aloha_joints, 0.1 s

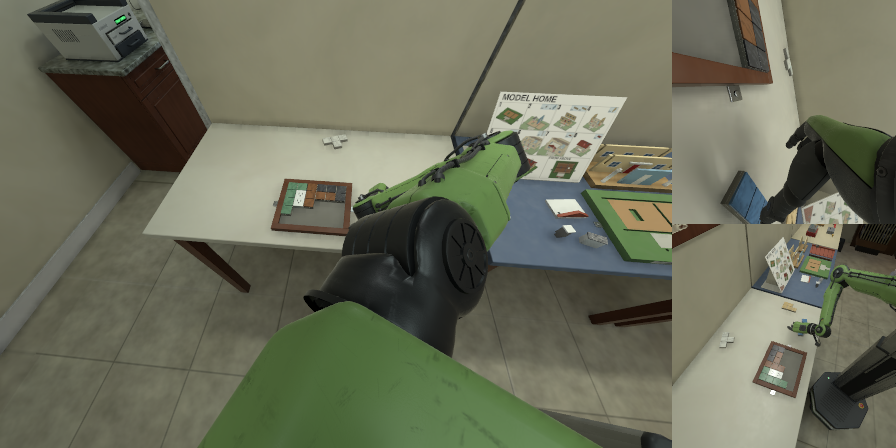R joints -52 70 116 -90 83, 171 -566 53, -48 -50 -73, 66 -75 8, 61, tips 15 -5 125, 15 99 125, 6 43 74, -10 40 66. Torso joints 802. Base. Head -59 58. Camera 85 -60 683, 27 -46 -85, -86 -51 0
[-0.912, 1.216, 2.017, -1.569, 1.452, 0.64, 0.015, -0.005, 0.125, 0.015, 0.099, 0.125, 0.006, 0.043, 0.074, -0.010, 0.040, 0.066, 0.802, 0.000, 0.000, 0.000, -1.038, 1.008]

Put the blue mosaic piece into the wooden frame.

[-0.899, 1.208, 2.013, -1.569, 1.436, 0.64, 0.015, -0.006, 0.125, 0.015, 0.099, 0.125, 0.006, 0.043, 0.074, -0.010, 0.040, 0.066, 0.802, -0.053, 0.000, 0.016, -1.037, 1.008]
